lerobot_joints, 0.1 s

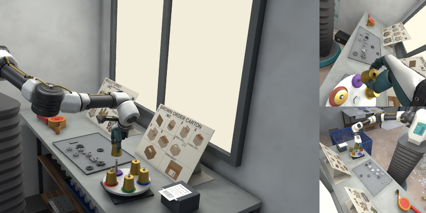R joints -5 75 83 111 -71 -75, 355 -523 181, 0 0 -100, 50 87 0, 33, tips 17 23 124, 24 71 126, 5 70 125, -10 43 56, -22 42 51. Torso joints 438. Base. Camera -595 -1502 827, 74 59 -31, 64 -77 7
{"j1.pos": -5.0, "j2.pos": 74.6, "j3.pos": 82.9, "j4.pos": 110.9, "j5.pos": -70.9, "j6.pos": -75.4, "grip.pos": 34, "thumb_x.pos": 16.7, "thumb_y.pos": 22.5, "thumb_z.pos": 124.4, "index_x.pos": 23.6, "index_y.pos": 70.8, "index_z.pos": 125.8, "middle_x.pos": 5.3, "middle_y.pos": 70.4, "middle_z.pos": 125.4, "ring_x.pos": -10.4, "ring_y.pos": 42.5, "ring_z.pos": 55.6, "little_x.pos": -21.9, "little_y.pos": 41.7, "little_z.pos": 50.9, "t1.pos": 437.5, "forward.pos": 0.0, "left.pos": 0.0, "turn_left.pos": 0.0}

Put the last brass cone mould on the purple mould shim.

{"j1.pos": -4.7, "j2.pos": 74.2, "j3.pos": 82.6, "j4.pos": 110.5, "j5.pos": -71.2, "j6.pos": -75.5, "grip.pos": 19, "thumb_x.pos": 20.2, "thumb_y.pos": 58.5, "thumb_z.pos": 110.3, "index_x.pos": 21.0, "index_y.pos": 49.8, "index_z.pos": 119.6, "middle_x.pos": 5.4, "middle_y.pos": 52.9, "middle_z.pos": 118.9, "ring_x.pos": -10.2, "ring_y.pos": 42.4, "ring_z.pos": 55.7, "little_x.pos": -21.3, "little_y.pos": 41.2, "little_z.pos": 51.2, "t1.pos": 437.6, "forward.pos": -0.1, "left.pos": 0.1, "turn_left.pos": 0.0}
